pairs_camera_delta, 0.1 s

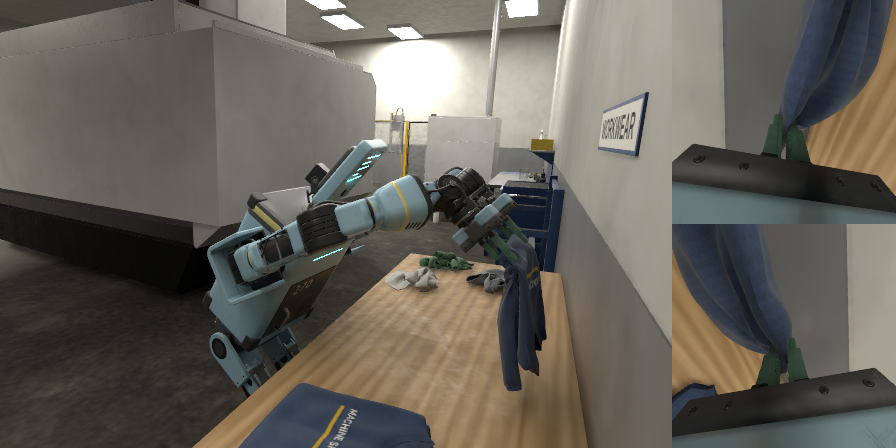R 388 81 963, 62 74 -25, 58 -66 -48, 11. L 488 44 1133, 63 74 -24, -58 65 49, 7. Base. Camera 1449, 2 -98 -20

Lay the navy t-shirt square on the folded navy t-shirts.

R: position x=+0 y=+0 z=+0 rotation rx=-0.2 ry=-0.1 rz=-0.1 grip=-5 | L: position x=+0 y=+0 z=+0 rotation rx=-0.1 ry=-0.1 rz=+0.0 grip=-3 | base forward=-5 left=-26 turn_left=+0.4
